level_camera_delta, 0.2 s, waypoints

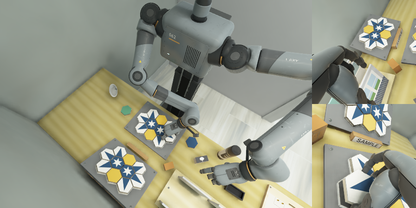R 109 891 247, -2 100 0, -96 -2 -27, 41, tips 17 7 120, 27 84 118, 6 45 63, -14 43 56. L 262 678 34, -5 100 1, 97 5 23, 53, tips 17 0 124, 28 -94 125, 6 -44 75, -13 -40 67. Base. Camera 1845, 3 89 46, 100 -3 0

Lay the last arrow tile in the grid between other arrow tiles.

R502512501495502511484t501509499i499492499m500500500r500499500 L500500500500500500499t500500500i500500500m500500499r500500500
